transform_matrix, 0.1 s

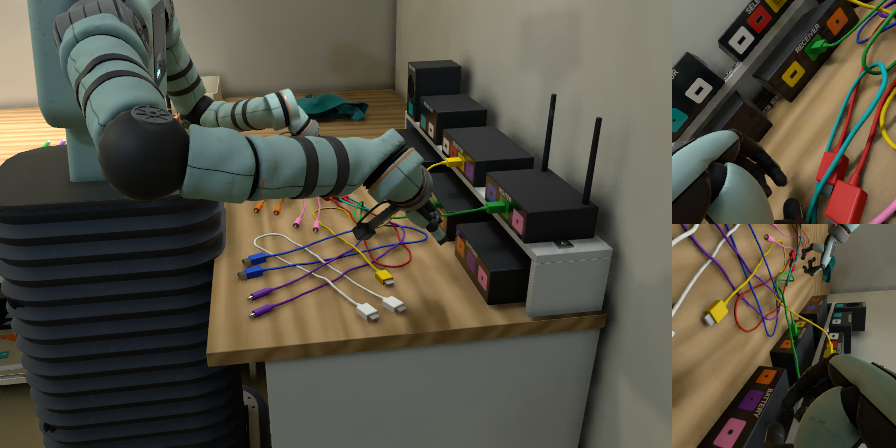R 503 -345 121, 61 -6 -79, 9 100 0, 7, tips 15 25 91, 15 54 92, 5 36 62. L 422 137 24, 11 -1 -99, -99 12 -11, 7, tips 15 -26 90, 15 -54 92, 5 -37 59. Base. Camera 233 -1137 531, 13 90 -43, 99 -15 -2
right matrix: -0.787 0.092 0.611 0.503 0.070 0.996 -0.060 -0.345 -0.614 -0.005 -0.790 0.121; gripper: 0.007; thumb: 0.015 0.025 0.091; index: 0.015 0.054 0.092; middle: 0.005 0.036 0.062
left matrix: -0.122 -0.987 0.107 0.422 -0.993 0.121 -0.011 0.137 -0.002 -0.108 -0.994 0.024; gripper: 0.007; thumb: 0.015 -0.026 0.090; index: 0.015 -0.054 0.092; middle: 0.005 -0.037 0.059
base: 0.000 0.000 0.000

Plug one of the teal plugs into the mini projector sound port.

right matrix: -0.787 0.092 0.610 0.503 0.069 0.996 -0.061 -0.346 -0.613 -0.006 -0.790 0.120; thumb: 0.015 0.025 0.090; index: 0.014 0.054 0.092; middle: 0.005 0.037 0.062
left matrix: -0.130 -0.987 0.098 0.422 -0.991 0.129 -0.015 0.136 0.002 -0.099 -0.995 0.016; gripper: 0.008; thumb: 0.015 -0.025 0.091; index: 0.014 -0.054 0.091; middle: 0.005 -0.037 0.060
